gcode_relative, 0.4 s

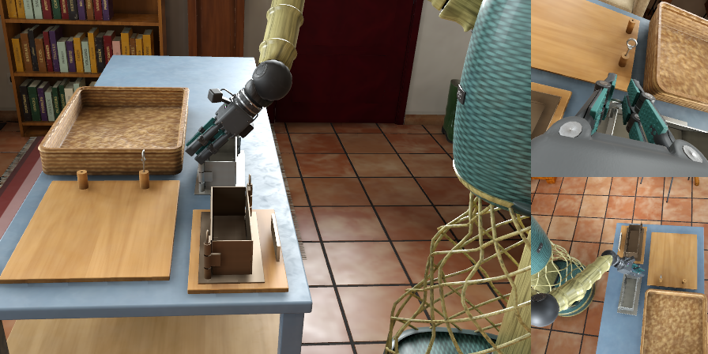R 770 60 931, 69 10 -72, 16 -99 2, 21. Camera 525 1208 1459, 7 -89 -45, -99 -10 4

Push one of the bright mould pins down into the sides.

G91 G1 X-0.3 Y-0.4 Z1.4 A0.0 B0.0 C0.0 S46.5
